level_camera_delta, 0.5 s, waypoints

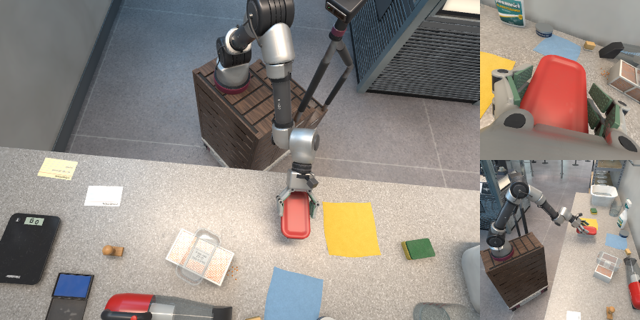R 251 861 179, -5 55 -84, -100 0 5, 97. Camera 971, 6 92 39, 100 -7 0

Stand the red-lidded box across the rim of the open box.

R445421475512480502497
